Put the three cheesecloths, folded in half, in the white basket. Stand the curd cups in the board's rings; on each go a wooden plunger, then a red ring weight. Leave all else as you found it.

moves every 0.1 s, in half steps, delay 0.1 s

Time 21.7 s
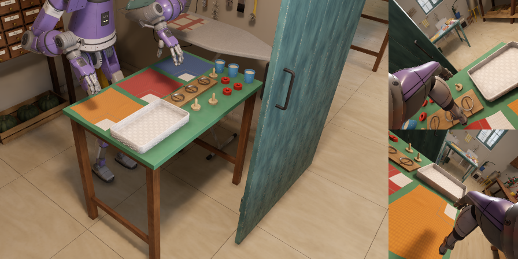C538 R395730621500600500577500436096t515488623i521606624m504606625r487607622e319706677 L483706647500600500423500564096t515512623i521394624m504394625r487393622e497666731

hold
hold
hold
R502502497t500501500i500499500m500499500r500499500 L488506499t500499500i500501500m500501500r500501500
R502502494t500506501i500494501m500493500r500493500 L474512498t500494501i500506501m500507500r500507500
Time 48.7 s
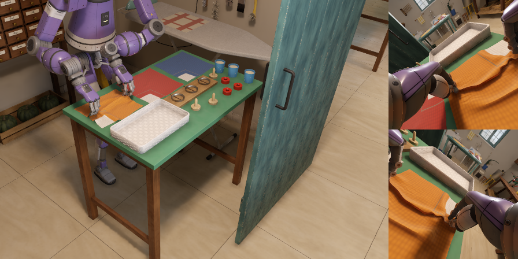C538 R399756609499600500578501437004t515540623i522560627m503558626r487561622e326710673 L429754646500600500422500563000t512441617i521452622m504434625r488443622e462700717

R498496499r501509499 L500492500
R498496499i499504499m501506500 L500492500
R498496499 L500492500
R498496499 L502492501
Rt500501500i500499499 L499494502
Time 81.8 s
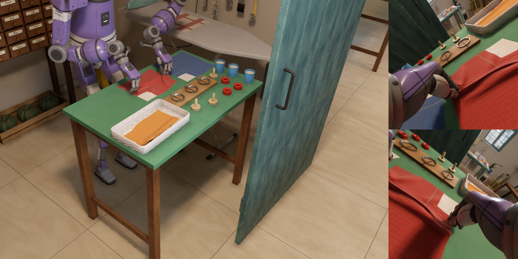C538 R440756662500600500578501438000t515546624i522552626m504546625r487548622e346719682 L475756704500600500422500562000t515459626i522447627m508449626r487453622e491681782

R500490500i500499500 L500490500
R499494502t499500499 L500492500
R500496500i500501500
Rt501503499i500499500m500499500
Rt501504499
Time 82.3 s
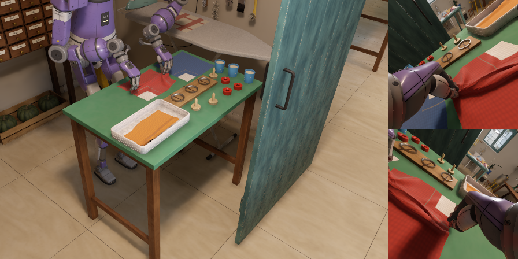C538 R440754663500600500578500438000t513542624i522551626m503551626r487550622e347719682 L475754704500600500422500562000t515459626i522447627m508449626r487453622e491681782

hold
Rm500498499
hold
hold
Rm501498499
hold
Ri500498499
Rt501504499
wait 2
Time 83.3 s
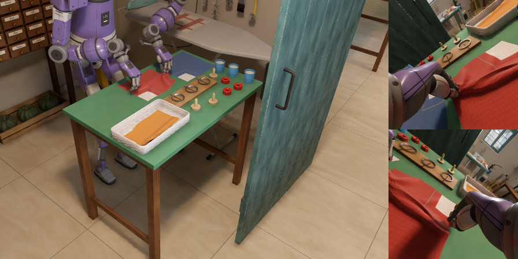C538 R440754662500600500578500438000t513543624i523551626m504550626r487550622e347719682 L475754704500600500422500562000t515459626i522447627m508449626r487453622e491681782

R499500502t501501499i499500500m500501500r500503500 L502500497
R496500505t501491500i501508501m500509500r500509500 L506500495
R495500506t501482500i500517501m499516500r500520501 L509502491
R496502509t501480501i500518501m500513500r501515500 L511502491
R495502511502502501500i499513499m500512500r501509499 L511504491
R493502510t501494501i498506499m501507500r500505499 L511504491
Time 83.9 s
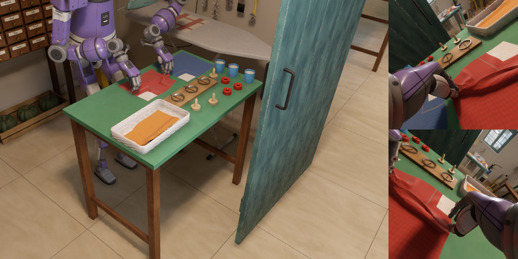C538 R440754663500600500578500438015t514532624i523562627m503562626r487564623e346719683 L477754703500600500422500562000t515459626i522447627m508449626r487453622e492681781

R494502508 L511506491
R496504505 L511506491
R499504504 L510506490
R499504504 L509506491500502500500
R499506504 L509508494
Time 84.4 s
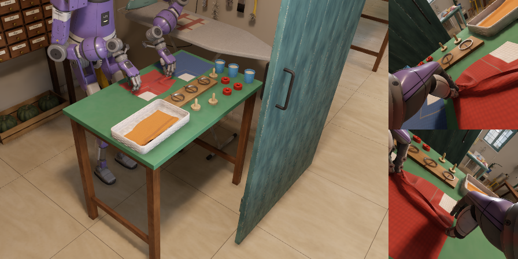C538 R438755666500600500578500437034t515522625i521571626m504571626r487572622e345719685 L480756700500600500422500562000t515459626i522447627m508449626r487453622e492681780

R499510504 L509510494
R499514502 L508512493
R499514502 L506512495e504500491
R500512500 L505512496
R500510500 L504510498
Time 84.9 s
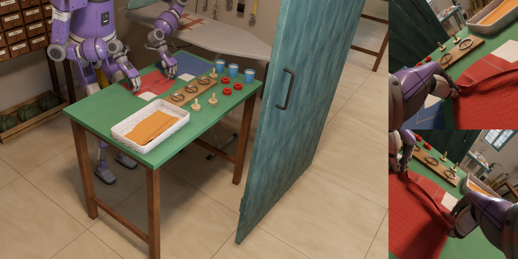C538 R438757666500600500578501437033t515522625i521571626m504571626r487572622e344719686 L482758698500600500422500563000t515459626i522447627m508449626r487453622e492681778

hold
R500502500 L500502500
hold
hold
hold
R500504500
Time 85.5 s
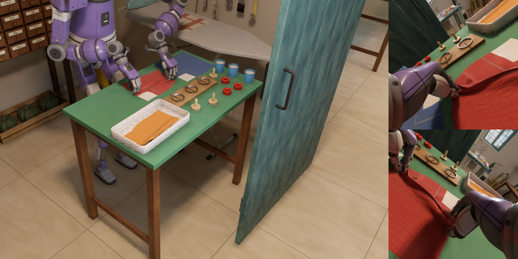C538 R438759667500600500578501437033t515522625i521571626m504571626r487572622e344719686 L483760698500600500422500563000t515459626i522447627m508449626r487453622e492682778

R500510500
R500512500
R500510500
R500506500
R499506502
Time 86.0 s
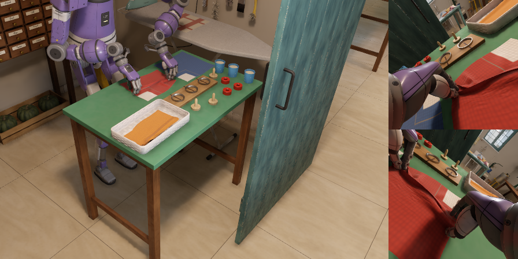C538 R438761667500600500578500437033t515522625i521571626m504571625r487572622e344719686 L483760698500600500422500563000t515459626i522447627m508449626r487453622e492682778

hold
hold
Rt500500499
R500504500
Rt500501499
hold
Rt500500501i501500500m500501500
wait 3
Ri500501500
Rt500493500i500507499m500506500r500505500
Rt500485499i500514499m500514500r500511500
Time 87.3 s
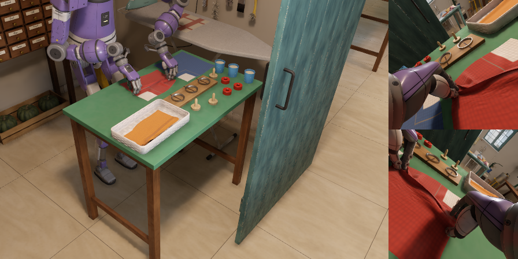C538 R438761667500600500578500437032t515523625i522571625m504571625r487572622e344719686 L483760698500600500422500563000t515459626i522447627m508449626r487453622e492682778

Rt500477499i499518499m500521499r500514500
R499504502t500472498i499516500m500525498r500516500
Rt500478498i500509501m500522499
R500504500t500489499m500515499
Rt500504501m500503500
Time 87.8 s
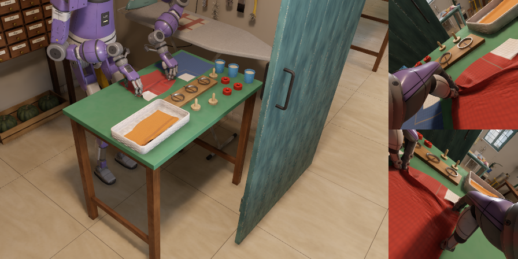C538 R438761667500600500578500437083t515495623i521589625m504597624r487591622e344719686 L483760698500600500422500563000t515459626i522447627m508449626r487453622e492682778

Rt500509502i500504500m500492502
Rt500509501m500490502
Ri501505499m500492501
Rt500508501i500496500m500497501r500496500
R497506500t500515501i500489500m500495501r500495500
